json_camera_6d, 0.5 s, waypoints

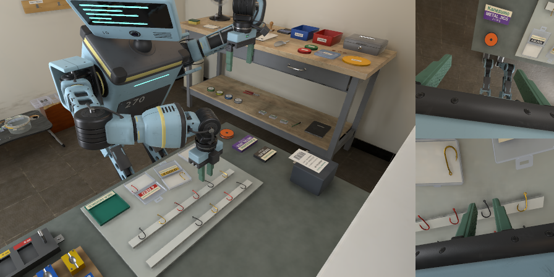R -7 123 943, -2 81 58, 69 -41 59, 28. L 120 -283 1054, -2 82 57, -69 40 -60, 110. Base. Camera 687, 2 -82 -57
{"right": {"position": [-0.007, 0.123, 0.943], "rotation": [-0.721, -0.412, 0.557, 0.693, -0.410, 0.593], "gripper": 0.028}, "left": {"position": [0.120, -0.283, 1.054], "rotation": [0.723, 0.409, -0.557, -0.691, 0.402, -0.601], "gripper": 0.110}, "base": [0.000, 0.000, 0.000]}

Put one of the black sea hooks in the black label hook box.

{"right": {"position": [-0.006, 0.136, 0.952], "rotation": [-0.721, -0.411, 0.558, 0.693, -0.410, 0.593], "gripper": 0.014}, "left": {"position": [0.120, -0.283, 1.054], "rotation": [0.723, 0.409, -0.556, -0.690, 0.402, -0.601], "gripper": 0.110}, "base": [0.000, 0.000, 0.000]}
